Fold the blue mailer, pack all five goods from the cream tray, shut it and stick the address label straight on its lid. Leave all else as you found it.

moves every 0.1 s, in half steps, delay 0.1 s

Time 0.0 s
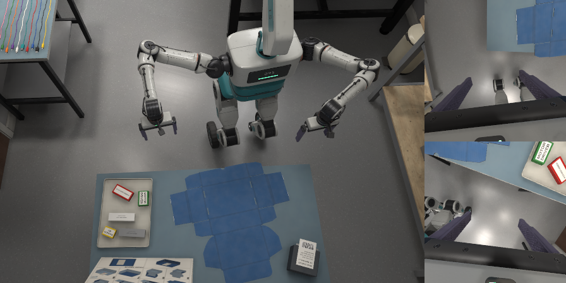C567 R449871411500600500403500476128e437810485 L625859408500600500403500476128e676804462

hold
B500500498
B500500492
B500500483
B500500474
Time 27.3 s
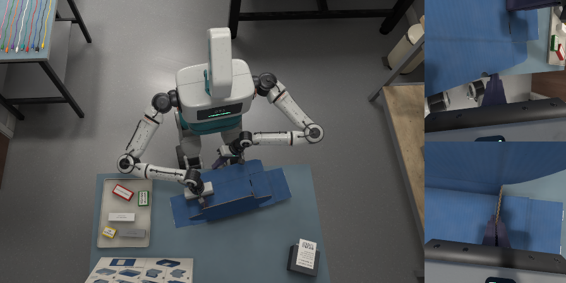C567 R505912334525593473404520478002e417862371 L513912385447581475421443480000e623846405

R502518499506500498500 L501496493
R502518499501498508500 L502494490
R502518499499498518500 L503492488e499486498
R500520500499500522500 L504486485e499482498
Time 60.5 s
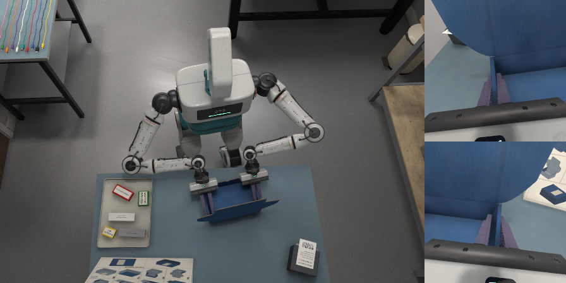C567 R510903321522552418403503476020e420871374 L568907335520556420403500476009e624844405

hold
hold
hold
hold
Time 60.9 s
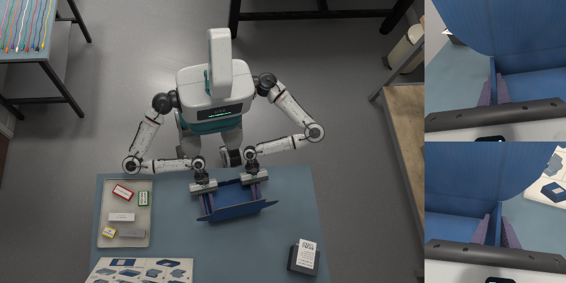C567 R509905321521554418403502476031e420872375 L568907335519556420403500477009e624844405

R497500497499502507500
R498496496497502514500
R499496498497500514500
R499498498499500507500
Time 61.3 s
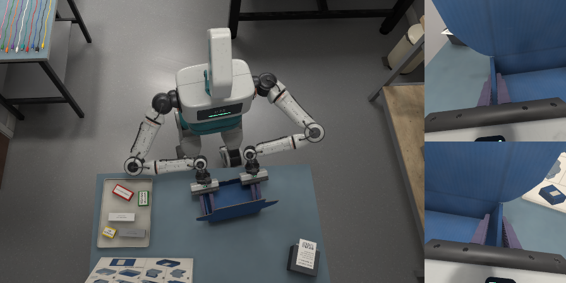C567 R509905321517554418403496477031e422872373 L567907335518556420403500478009e624844405

hold
hold
R499500498500500500469
hold
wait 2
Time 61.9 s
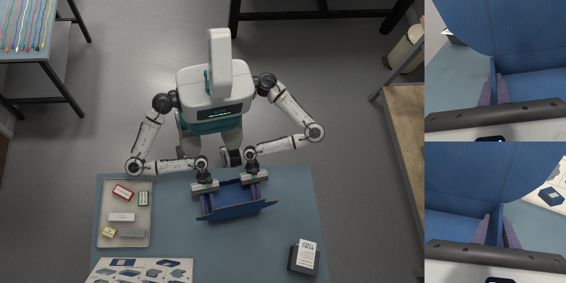C567 R509905321516554418403493477031e423871373 L567907335518556419402500478009e624844405

hold
hold
R503508503502502499500
R503508503504502485500
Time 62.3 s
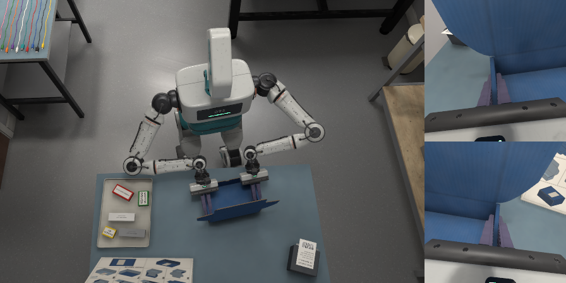C567 R508904320517554418403496477009e422871373 L568907335518556420403500478009e624844405

R503506503505500481500
R503502503503500488500
R503504503502498495500
R505506502501498502500e502494495
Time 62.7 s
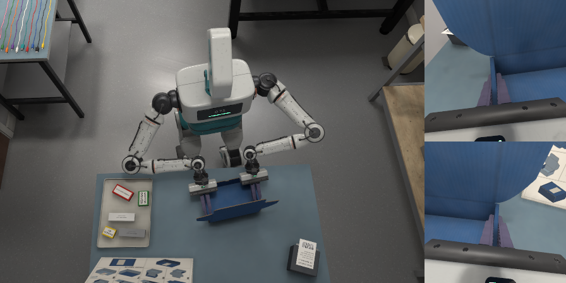C567 R508904320520554418402503478009e420872375 L568907336519556420403500477009e624844405

R505508502500498504500
R505508502502498504500
hold
hold
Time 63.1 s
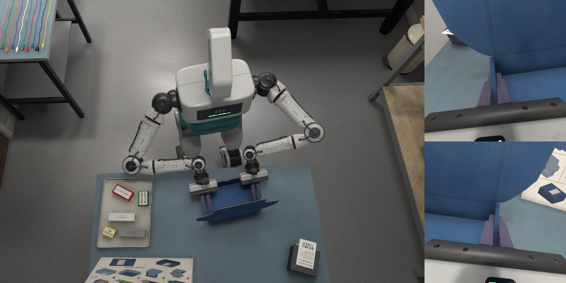C567 R508904320519554418402500478009e420871374 L568907336519556420403500477009e624844405

R503508503502498499509
hold
hold
R505516502
R505524502
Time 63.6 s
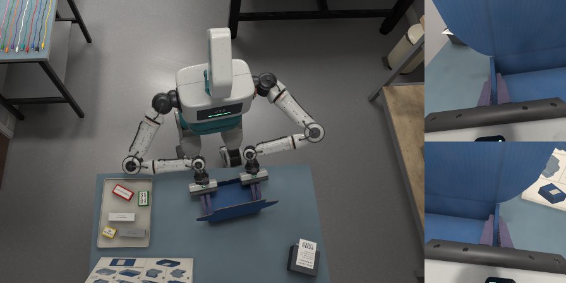C567 R508905320519554418403500478010e420871374 L568907336519556420403500477009e624844405

R505528502
R503526503
R503528503
R505528502
